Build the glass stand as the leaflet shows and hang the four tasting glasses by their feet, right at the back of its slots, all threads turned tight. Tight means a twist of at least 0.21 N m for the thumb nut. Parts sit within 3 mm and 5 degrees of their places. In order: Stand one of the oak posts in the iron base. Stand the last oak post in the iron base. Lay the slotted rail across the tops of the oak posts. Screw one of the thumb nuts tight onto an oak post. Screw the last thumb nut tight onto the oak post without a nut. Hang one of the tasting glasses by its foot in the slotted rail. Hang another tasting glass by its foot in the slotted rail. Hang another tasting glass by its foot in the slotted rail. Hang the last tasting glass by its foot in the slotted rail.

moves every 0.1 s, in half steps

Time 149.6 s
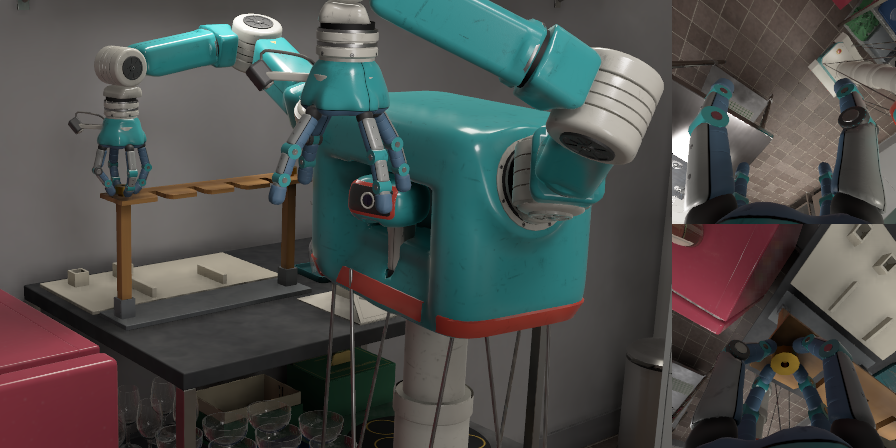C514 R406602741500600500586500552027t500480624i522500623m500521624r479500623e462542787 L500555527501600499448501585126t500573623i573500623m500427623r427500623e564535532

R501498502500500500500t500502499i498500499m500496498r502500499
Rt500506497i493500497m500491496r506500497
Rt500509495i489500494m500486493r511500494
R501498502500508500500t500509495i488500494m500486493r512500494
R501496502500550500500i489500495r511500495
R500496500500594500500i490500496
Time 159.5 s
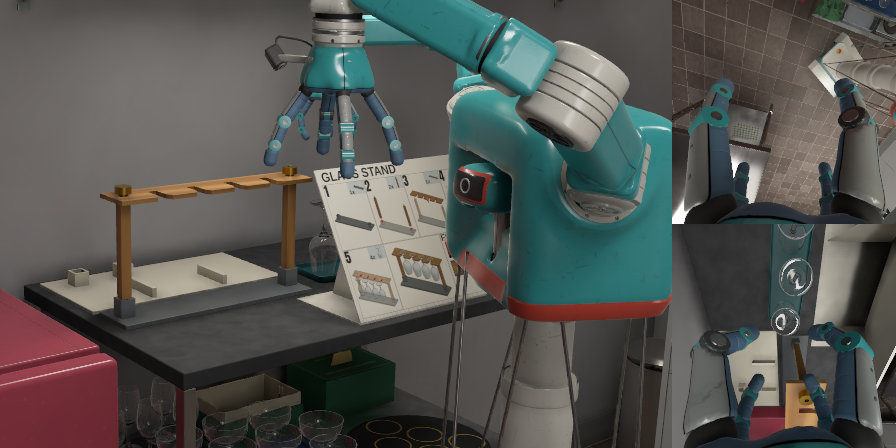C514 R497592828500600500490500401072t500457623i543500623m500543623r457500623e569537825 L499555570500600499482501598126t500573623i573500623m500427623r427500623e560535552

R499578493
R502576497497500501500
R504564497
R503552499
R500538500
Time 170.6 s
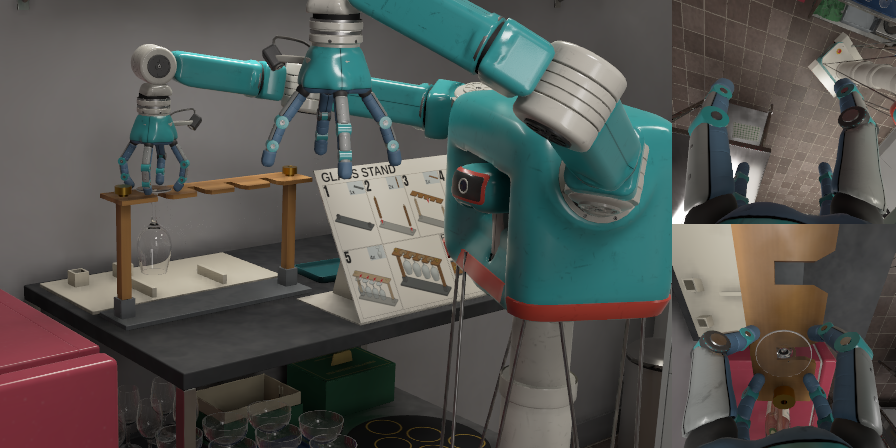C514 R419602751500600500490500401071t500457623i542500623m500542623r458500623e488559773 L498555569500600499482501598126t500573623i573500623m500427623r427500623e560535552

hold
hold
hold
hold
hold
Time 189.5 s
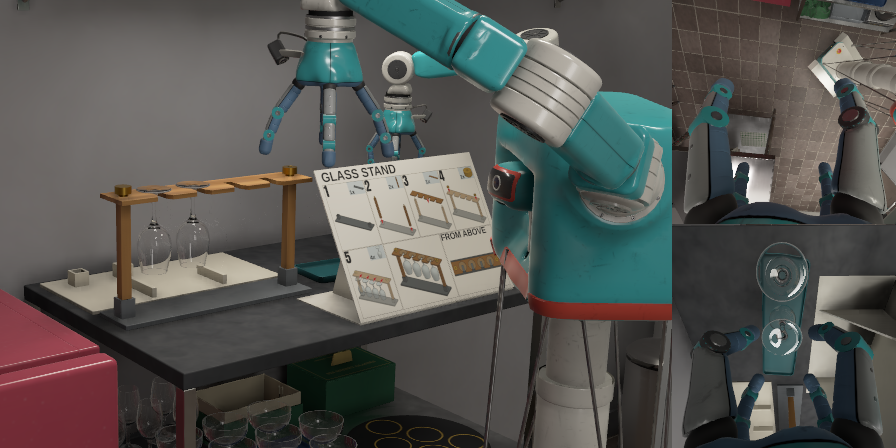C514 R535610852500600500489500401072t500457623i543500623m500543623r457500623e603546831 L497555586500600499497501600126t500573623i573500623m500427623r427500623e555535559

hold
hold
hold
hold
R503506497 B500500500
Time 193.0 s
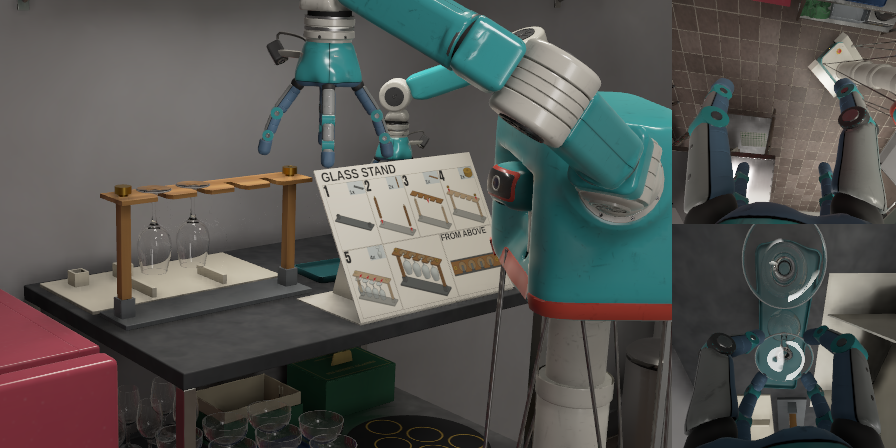C514 R533624852500600500489500401060t500464623i536500623m500537623r463500623e599546832 L496555586500600499497501600126t500573623i573500623m500427623r427500623e554535559

R500484500
R498470499
R493462491499500502500
R484460481
R469460469
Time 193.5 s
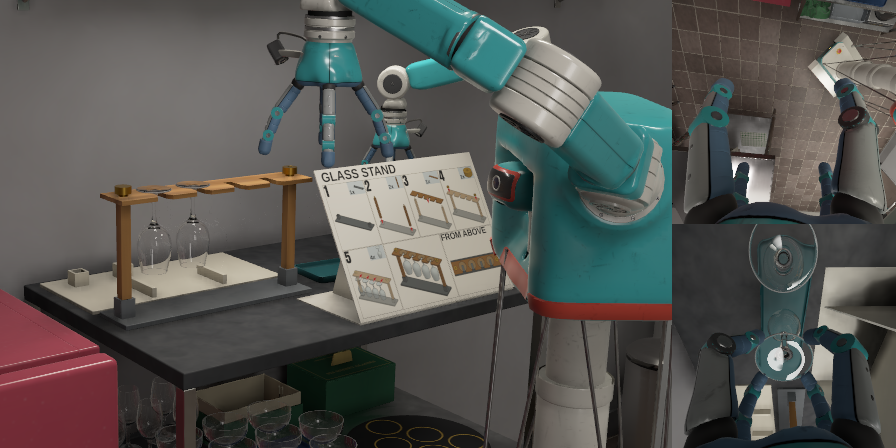C514 R531616850499600500489500401060t500464623i536500623m500537623r463500623e599546832 L496555586500600499497501600126t500573623i573500623m500427623r427500623e554535559

R458460459
R454458453
R452458450
R456460447
R460464442
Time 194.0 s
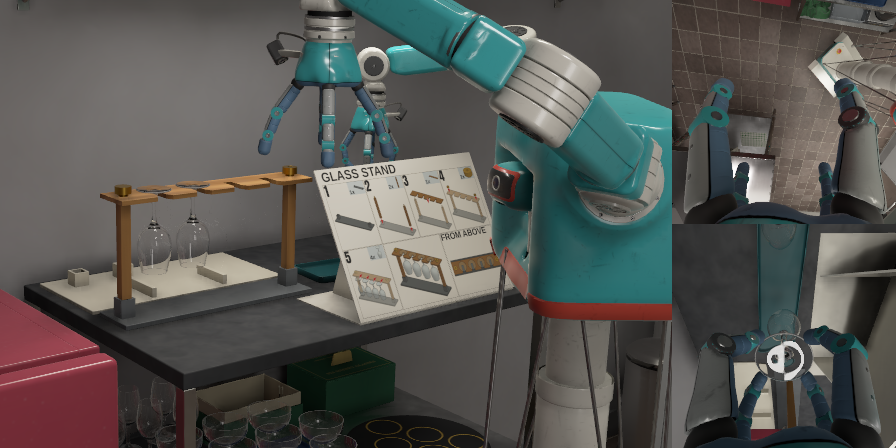C514 R519607838499600500489500401060t500464623i536500623m500537623r463500623e591545832 L496555586500600499497501600126t500573623i573500623m500427623r427500623e554535559

R465468438
R471470434
R475472429
R476472427
R475474429
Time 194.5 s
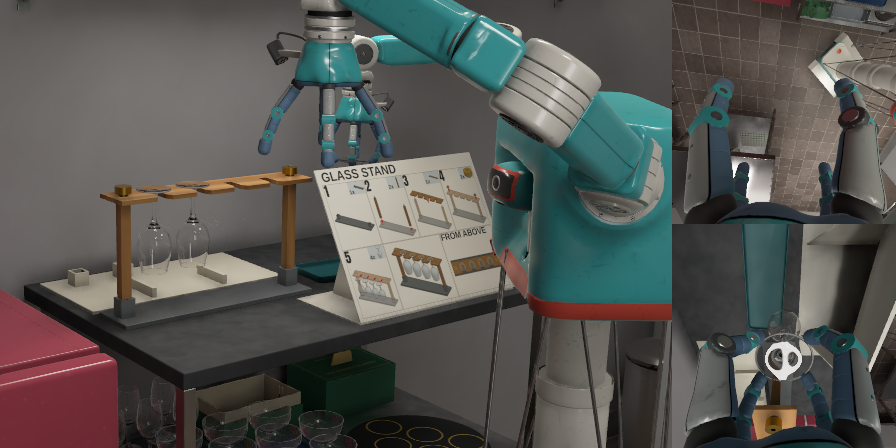C514 R511600820499600500489500401060t500464623i536500623m500537623r463500623e582544832 L496555586500600499497501600126t500573623i573500623m500427623r427500623e555535559

R476476431
R472476432
R468480432e446484484
R460486436e439488481
R452488439e434490477
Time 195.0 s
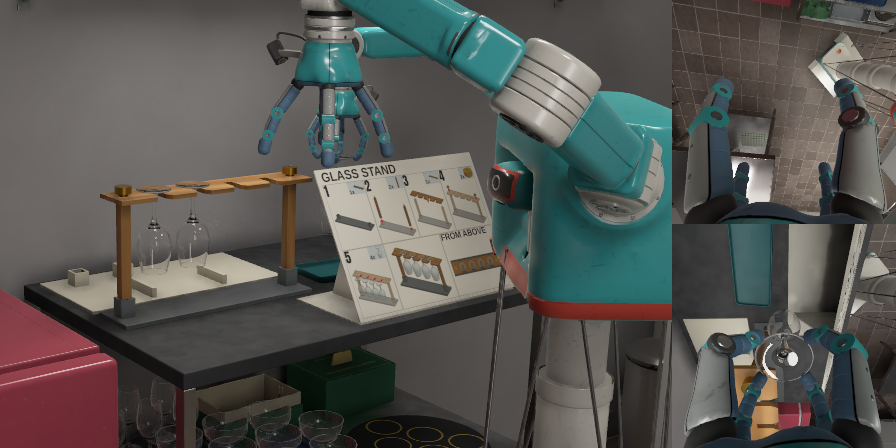C514 R500595799499600500489500401060t500464623i536500623m500537623r463500623e569541829 L496555586500600499497501600126t500573623i573500623m500427623r427500623e555535559

R448496444
R443496447
R442498449500500500500
R440498450
R439500452
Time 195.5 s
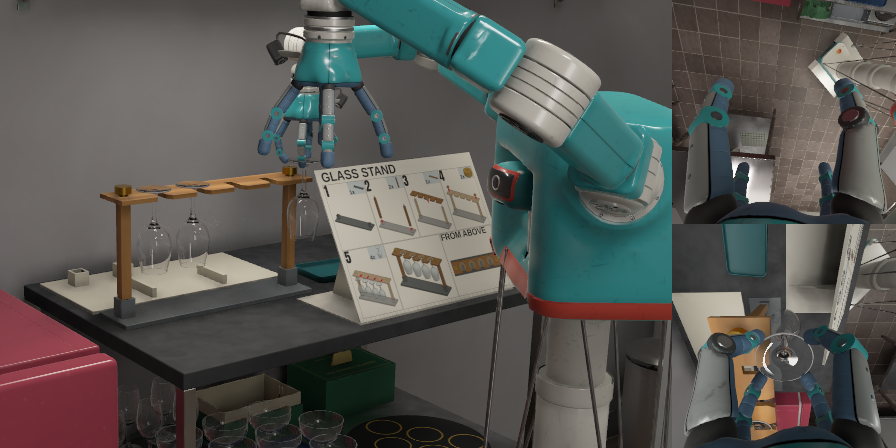C514 R484595785500600500489500401060t500464623i536500623m500537623r463500623e550541820 L496555586500600499497501600126t500573623i573500623m500427623r427500623e555535559

R438502454
R440506454e441500452
R442510455
R444510456
R447512459
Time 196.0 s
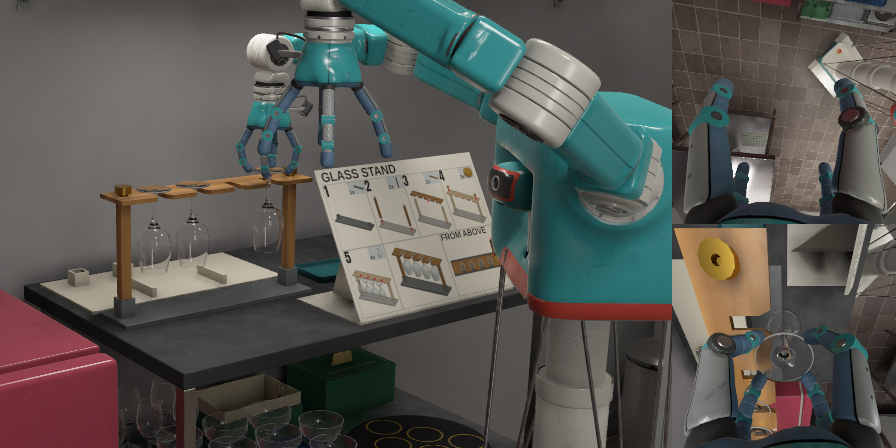C514 R469597774500600499489499401060t500464623i536500623m500537623r463500623e534542807 L496555586500600499497501600126t500573623i573500623m500427623r427500623e555535559

R453512465
R463508473
R474504479
R484502486
R494498493
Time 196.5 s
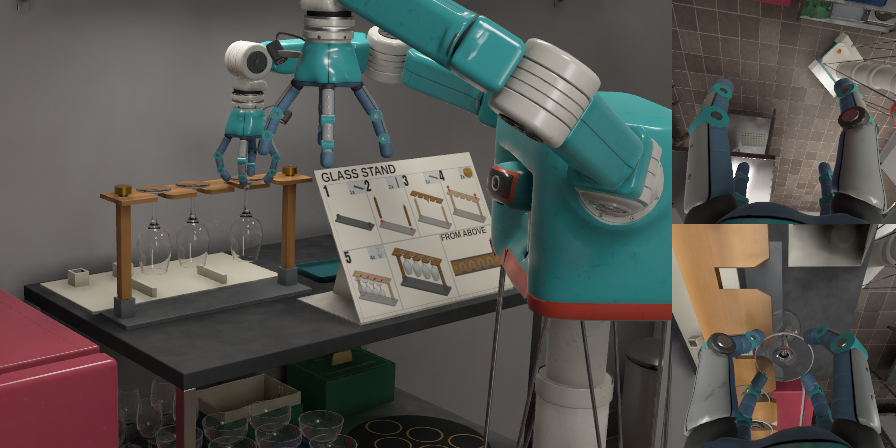C514 R460601767500600499489499401060t500464623i536500623m500537623r463500623e525545798 L496555586500600499497501600126t500573623i573500623m500427623r427500623e555535559

R498496499
hold
hold
hold
R495498507
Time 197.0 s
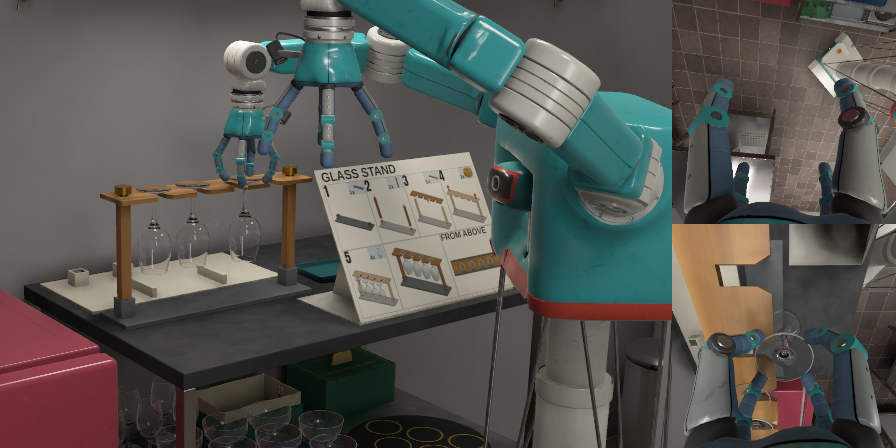C514 R459600767500600499489499401060t500464623i536500623m500537623r463500623e525545797 L496555586500600499497501600126t500573623i573500623m500427623r427500623e555535559

R486500514
R478500524
R475500531
R475500531
R479500526
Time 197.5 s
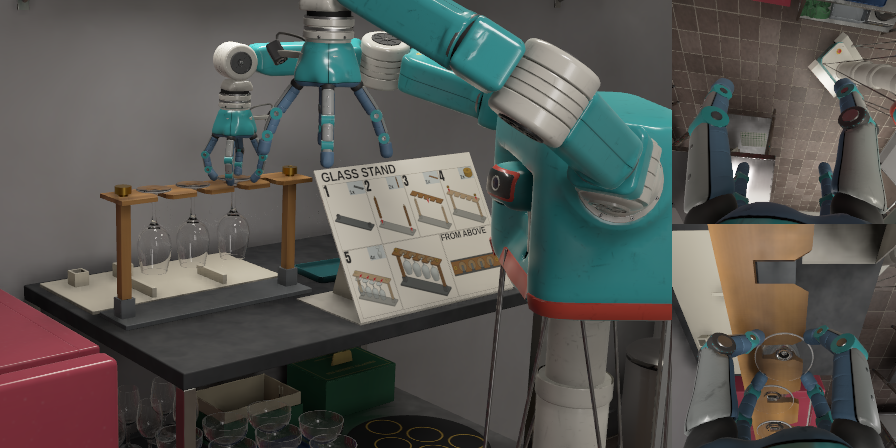C514 R453602774500600499489499401060t500464623i536500623m500537623r463500623e523548795 L496555586500600499497501600126t500573623i573500623m500427623r427500623e555535559

R486500520502500501500
R491500514
R497498507
R501498503
hold
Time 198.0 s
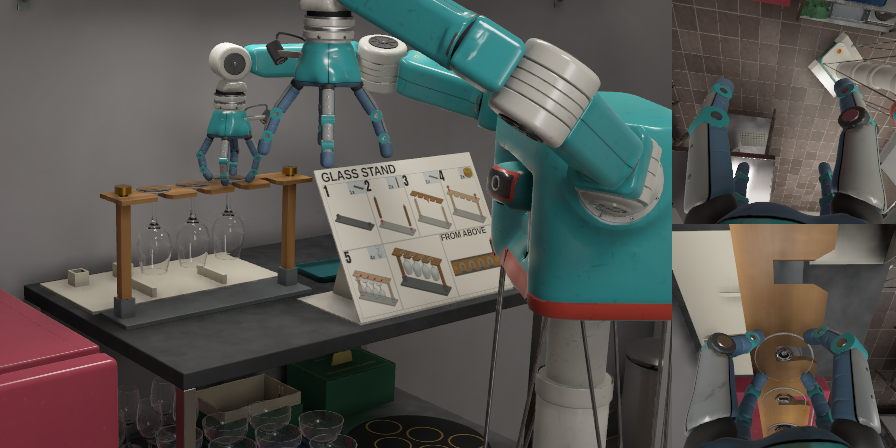C514 R451602777500600500489500401060t500464623i536500623m500537623r463500623e521550793 L496555586500600499497501600126t500573623i573500623m500427623r427500623e555535559

hold
Rt500503500i497501500m500496500r504501500
Rt500501500i499500500m500498500r501500500
Rt500499500i501500500m500501500r499500500
Rt500498500i502500500m500502500r498500500
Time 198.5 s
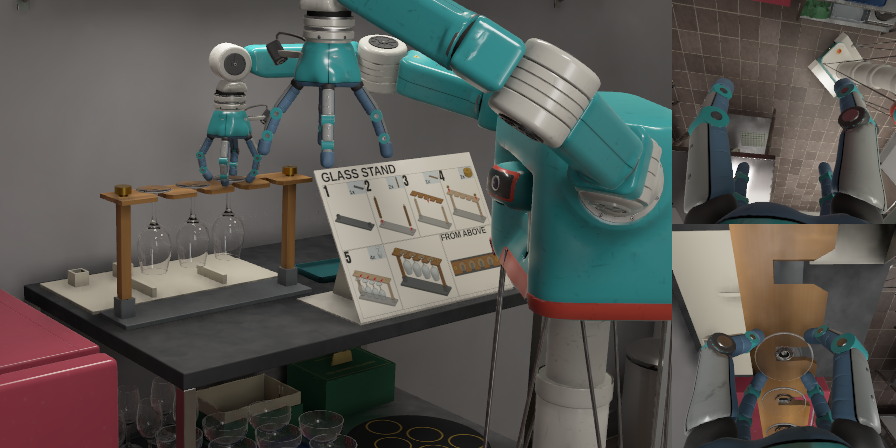C514 R451602777500600500489500401061t500463624i537500623m500538623r462500623e521550793 L496555586500600499497501600126t500573623i573500623m500427623r427500623e555535559

Rt500496500i503500500m500504500r497500500
Rt500494500i505500500m500505500r495500500
Rr496500500
hold
Ri502500500
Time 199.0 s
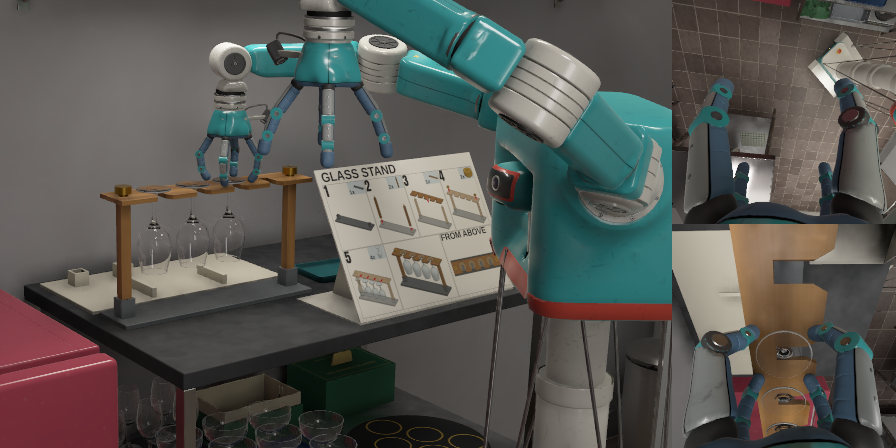C514 R451602777500600500489500401073t500457624i542500623m500543623r458500623e521550793 L496555586500600499497501600126t500573623i573500623m500427623r427500623e555535559

hold
hold
hold
hold
hold
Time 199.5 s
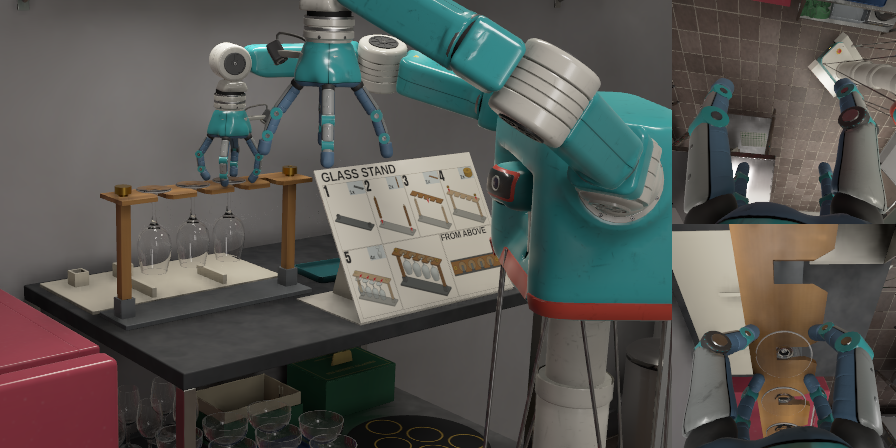C514 R451602777500600500489500401073t500457624i543500623m500543623r457500623e521550793 L496555586500600499497501600126t500573623i573500623m500427623r427500623e555535559

R502480501
R502460501
R507444505e508472496
R515438512e513468505
R528446523e523470524
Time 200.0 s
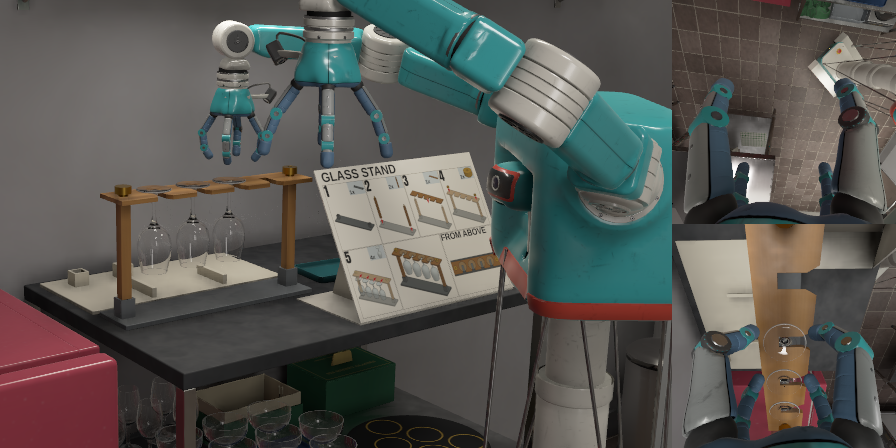C514 R453591778500600500489500401073t500457624i543500623m500543623r457500623e523545793 L496555586500600499497501600126t500573623i573500623m500427623r427500623e555535559

R541464534
R556486549
R569502560
R581512569
R587516575
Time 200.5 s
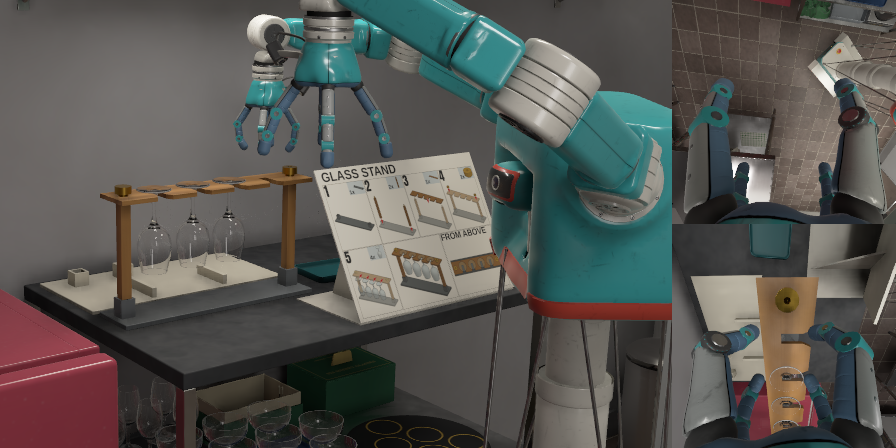C514 R470590793499600500489500401073t500457624i543500623m500543623r457500623e537541810 L496555586500600499497501600126t500573623i573500623m500427623r427500623e555535559

R591518577
R591518577e592502562
R589518576e592500551
R589518576498500499500
R588518578
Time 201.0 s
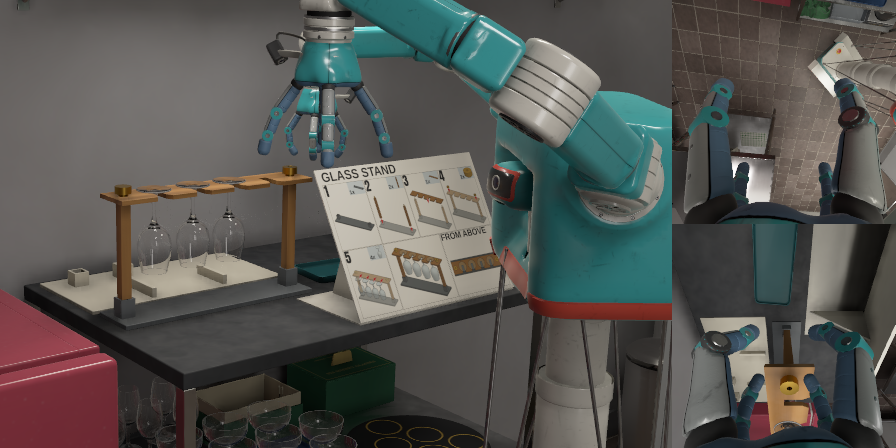C514 R494596814499600500489500401073t500457624i543500623m500543623r457500623e563542827 L496555586500600499497501600126t500573623i573500623m500427623r427500623e555535559

R588518578
R589516576
R589516576
R588518578
R586518577
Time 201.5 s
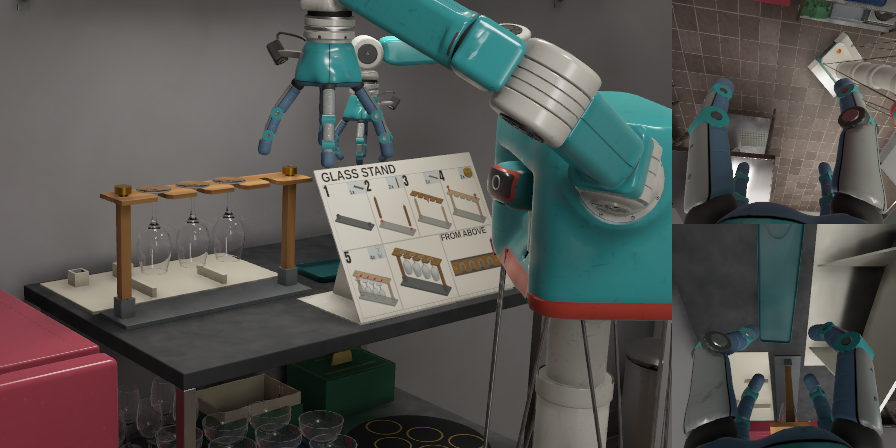C514 R517601835499600500489500401073t500457624i543500623m500543623r457500623e588544832 L496555586500600499497501600126t500573623i573500623m500427623r427500623e555535559

R588518578e577510499
R588518578
R585518575
R583518574
R576518565
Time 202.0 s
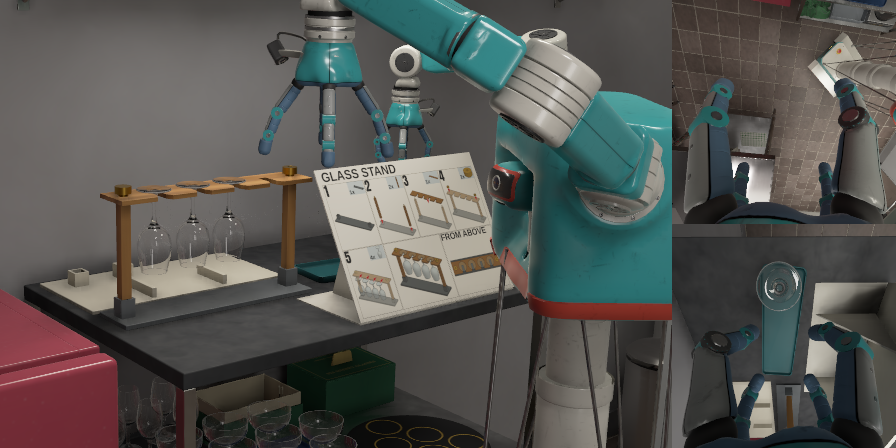C514 R541607856499600500489500401073t500457624i543500623m500543623r457500623e607546831 L496555586500600499497501600126t500573623i573500623m500427623r427500623e555535559

R564518556
R550524544
R537528533
R521528518e506508500
R510522508
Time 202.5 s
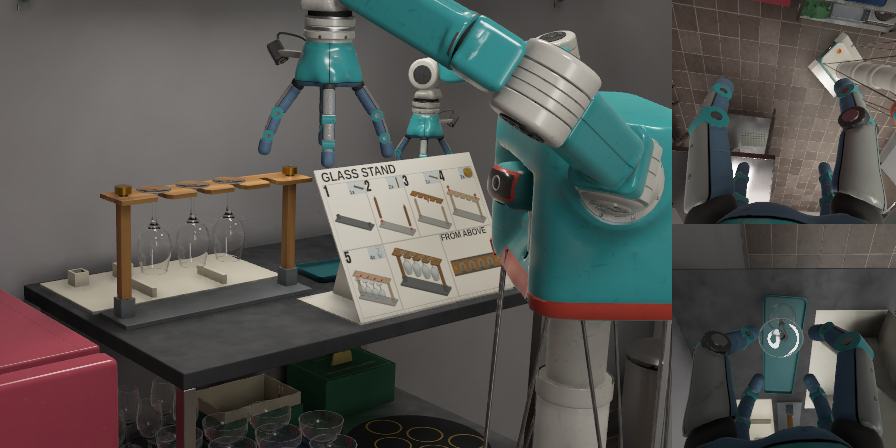C514 R551613864500600500489500401073t500457624i543500623m500543623r457500623e613547829 L496555586500600499497501600126t500573623i573500623m500427623r427500623e555535559

R504512501
hold
hold
hold
hold
